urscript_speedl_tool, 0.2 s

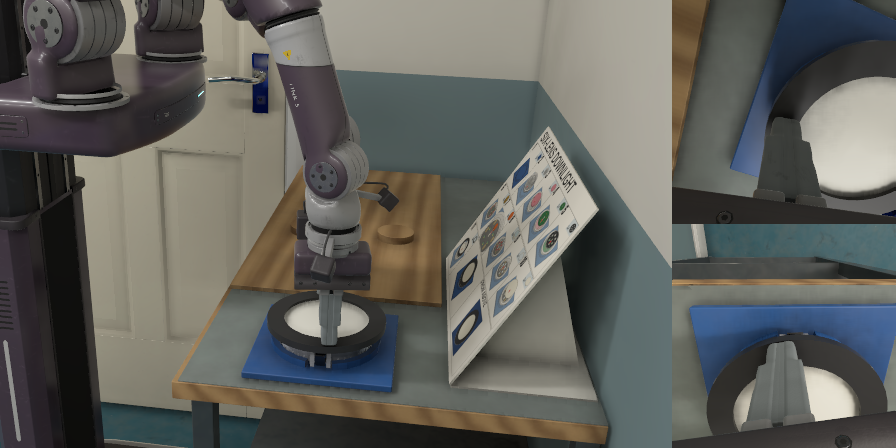R 8 487 867, -1 100 0, -100 -1 -6, 0. L 4 485 1006, 0 100 0, 6 0 -100, 0. Base. Camera 553, 1 36 93, 100 -4 0

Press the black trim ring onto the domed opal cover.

speedl(in_tool([-0.001, 0.000, 0.011, 0.00, 0.00, 0.00]), a=5) # right
rq_move(255) # right
speedl(in_tool([0.001, 0.002, 0.015, 0.00, 0.00, 0.00]), a=5) # left
rq_move(255) # left
set_base([0.000, 0.000, 0.00])
